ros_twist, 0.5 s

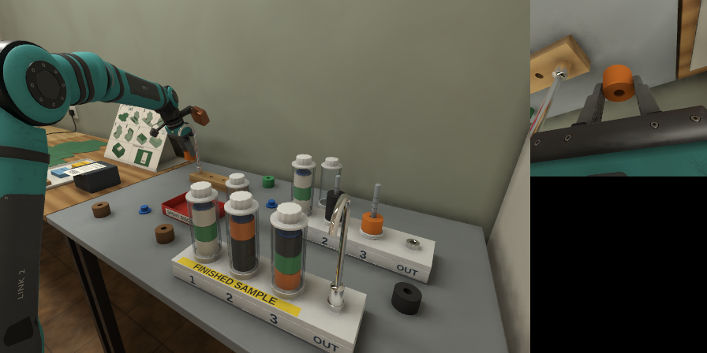R 860 296 97, 32 -10 -94, 28 96 0, 41. Camera 83 -430 396, 83 41 -37, 44 -90 -1

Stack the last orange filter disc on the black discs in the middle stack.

twist: {linear: {x: -0.006, y: -0.023, z: 0.229}, angular: {x: 0.00, y: 0.00, z: -0.05}}
gripper: {position: 0.032}
